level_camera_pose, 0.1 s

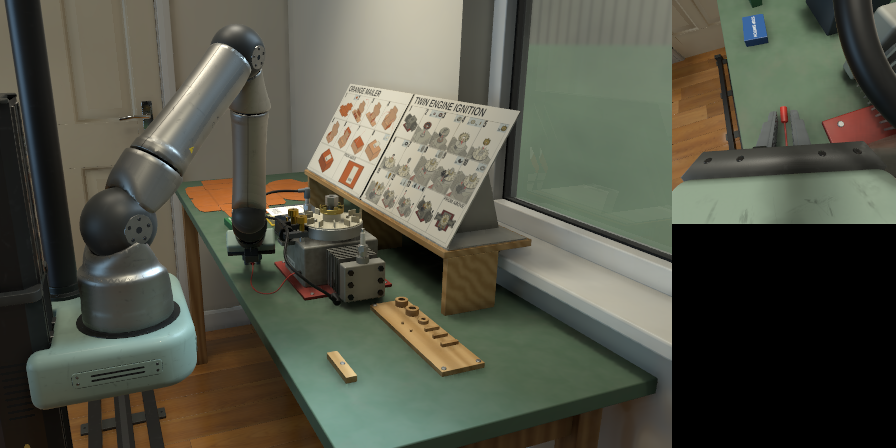R -211 522 1431, -9 70 70, 99 0 13, 18. Base. Camera 539, 0 29 96, 100 0 0
R447631608491570570599500513018 B500500500

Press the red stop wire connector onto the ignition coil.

R447631608491571570599500513017
